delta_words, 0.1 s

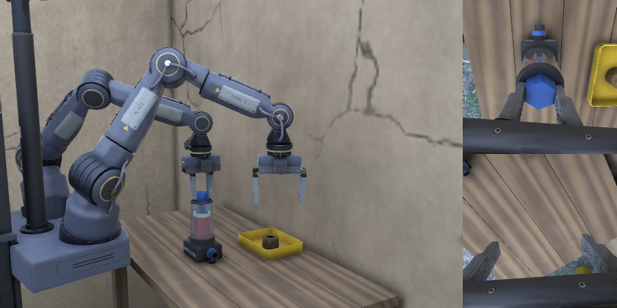R 125 352 1289, 0 100 0, 100 0 0, 110. L -94 388 1477, 1 100 0, 91 -1 41, 37. Base. Camera 589, 0 18 98, 100 1 0

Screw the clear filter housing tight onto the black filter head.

R right 0 tipaway 0 L away 2 cw 30 tipleft 1 close 8 B500500500
